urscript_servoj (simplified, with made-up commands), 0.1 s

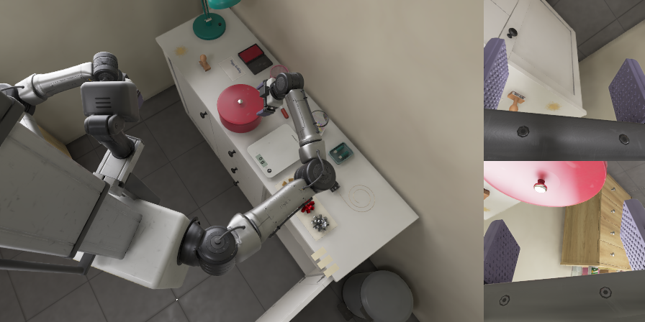R joints 72 36 -65 76 98 -82 105, 626 -181 1001, -1 52 -86, -94 -30 -17, 94. L joints 91 60 -81 120 -85 98 -120, 442 279 1070, 0 0 -100, 0 100 0, 94. Torso joints 329. Base. Camera -10 -342 2028, 34 14 -93, 32 -95 -3
right: servoj([1.2637, 0.6337, -1.1408, 1.3307, 1.7167, -1.4282, 1.8368])
right: rq_move(0)
left: servoj([1.5880, 1.0448, -1.4202, 2.0878, -1.4806, 1.7103, -2.0911])
left: rq_move(0)
set_torso([0.329])
set_base([0.000, 0.000, 0.0000])

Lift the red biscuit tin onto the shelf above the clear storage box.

right: servoj([1.2680, 0.6321, -1.1690, 1.3113, 1.7440, -1.4352, 1.9201])
left: servoj([1.5867, 1.0448, -1.4210, 2.0882, -1.4822, 1.7087, -2.0911])
set_base([0.000, 0.000, -0.0004])
